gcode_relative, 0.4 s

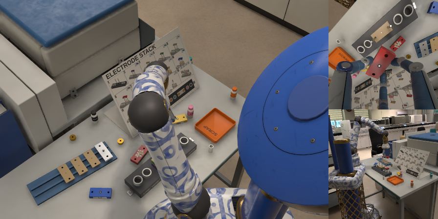R 132 -369 1044, 0 -1 -100, 90 -44 1, 43, tips 0 -34 146, 23 14 146, -24 14 146. Base. Camera 173 466 2111, -5 -64 -77, -100 8 0

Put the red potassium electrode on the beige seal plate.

G91 G1 X-12.9 Y45.4 Z-12.4 A0.0 B0.2 C-19.7 S27.9
